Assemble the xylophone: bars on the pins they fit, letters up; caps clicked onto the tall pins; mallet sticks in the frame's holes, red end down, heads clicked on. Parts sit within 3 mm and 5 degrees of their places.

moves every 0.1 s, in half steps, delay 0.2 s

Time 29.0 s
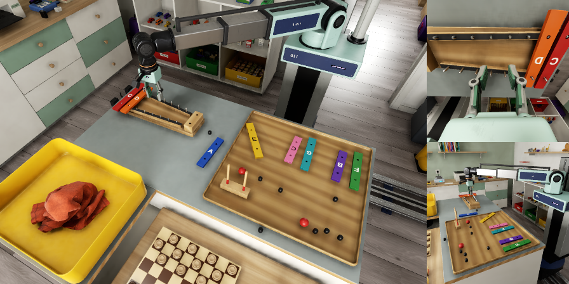C549 R446674462500600500406500535042e469618473

R636498445500480500500
R634498443500480500500
R634498443500482500500
R634500443498482499500
R636500445498482499500
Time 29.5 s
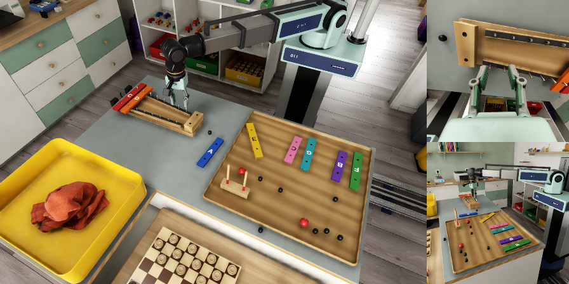C549 R473674451499600500402499522042e494618464

R636502445498480499500
R636502445501480498500
R634504443501480498500
R634506443501480498500
R634506443498480499500
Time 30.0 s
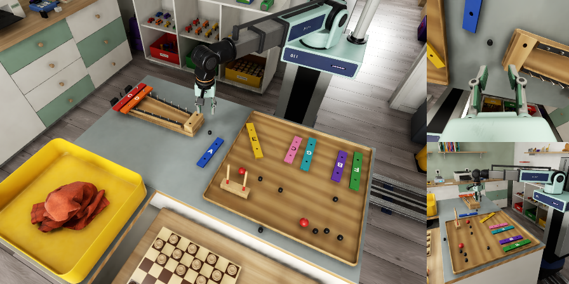C549 R500674439500600500400500509042e519618455

R635508446498480499500
R635510446498482499500
R632514446498482499500
R622520449500482500500
R607526455500484500500
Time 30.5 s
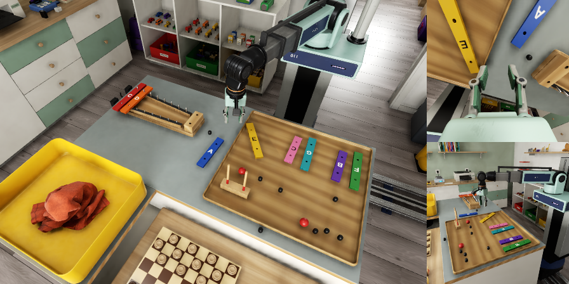C549 R529676427500600500400500494042e543620447

R580528467
R552526480
R526518490
hold
hold
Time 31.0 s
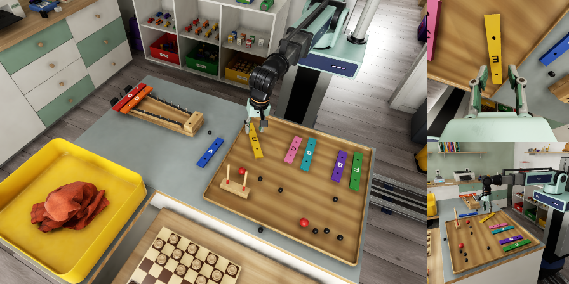C549 R542681421499600500401499489042e556624442

hold
hold
R500518500
R501534498
R503550500
R503554500
